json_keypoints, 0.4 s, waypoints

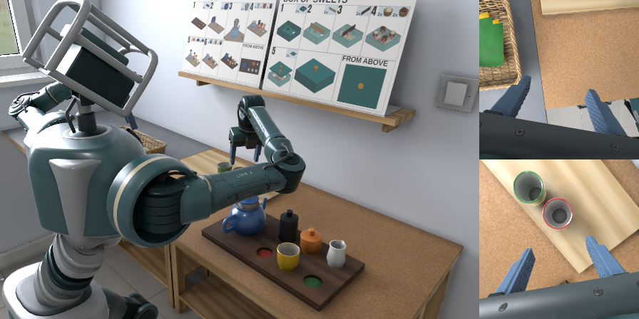R 538 3 137, 14 26 -95, 87 -48 0, 72. L 346 367 224, 24 -9 -97, -34 -94 1, 77. Base. Camera -306 -769 631, 67 63 -40, 69 -73 1
{"right": {"points": [521.5, -28.6, 251.9, 498.1, 25.3, 137.6, 578.8, -19.4, 137.2]}, "left": {"points": [316.3, 378.7, 340.3, 329.2, 321.7, 224.8, 362.1, 413.2, 224.2]}, "base": [0.0, 0.0, 0.000]}

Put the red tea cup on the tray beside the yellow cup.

{"right": {"points": [546.8, 9.2, 197.7, 524.1, 64.1, 83.7, 604.7, 19.5, 83.4]}, "left": {"points": [316.4, 379.0, 340.2, 329.3, 321.9, 224.7, 362.2, 413.4, 224.1]}, "base": [0.0, -0.1, 0.000]}
